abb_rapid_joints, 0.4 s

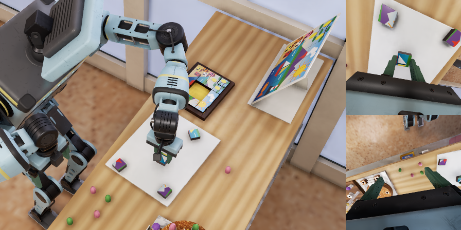R joints 152 58 -91 127 -59 101 -109, 357 -244 224, 0 0 -100, 0 100 0, 110. L joints 131 18 -104 84 -77 82 -21, 547 66 64, -1 0 -100, -100 -9 1, 35. Torso joints 381. Base. Camera 1023 -700 1579, -29 50 -81, 82 57 5
T_ROB_R: MoveAbsJ [152.1,58.2,-91.2,127.0,-59.5,100.5,-108.6], vmax, fine, tool0;
T_ROB_R: g_MoveTo 110.0;
T_ROB_L: MoveAbsJ [130.9,18.0,-103.7,84.3,-77.1,81.6,-20.7], vmax, fine, tool0;
T_ROB_L: g_MoveTo 34.9;
Set_torso [380.6];
Set_base [0.0,0.0,0.0];

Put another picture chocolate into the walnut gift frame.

T_ROB_R: MoveAbsJ [152.4,58.2,-91.0,126.9,-59.2,100.8,-108.5], vmax, fine, tool0;
T_ROB_L: MoveAbsJ [135.7,32.3,-107.1,96.9,-76.5,80.8,10.4], vmax, fine, tool0;
T_ROB_L: g_MoveTo 30.0;
Set_torso [378.2];
Set_base [0.0,0.1,0.0];
